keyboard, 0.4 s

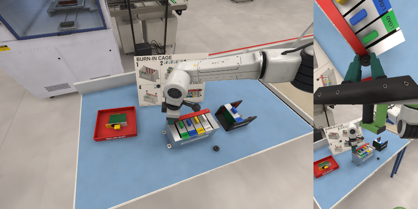R 67 511 286, 0 100 0, -8 0 -100, 25. Base. Camera 649, 0 81 59, 100 0 0

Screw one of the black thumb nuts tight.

> z15
